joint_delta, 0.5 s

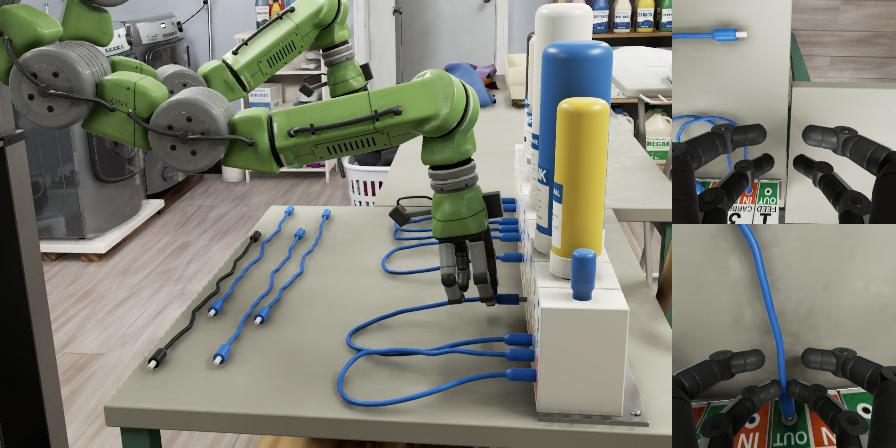R joints -6 39 19 43 143 109 67, 697 -138 37, 18 -2 -98, 10 100 0, 26, tips 18 -21 130, 18 21 130, -18 9 144, -18 -9 144. L joints 32 -20 80 62 60 -136 -67, 483 398 134, 30 0 -96, 0 100 0, 26, tips 18 21 131, 18 -21 130, -18 -16 146, -18 16 146. Torso joints 671. Base. Camera 709 -1188 463, -17 94 -29, 98 17 -4

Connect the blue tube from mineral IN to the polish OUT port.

R503619413407541415539499t500501500i500500501m500482491r500518490 L497509494494496503500499t500500500i500500500m500500500r500500500 B500500500
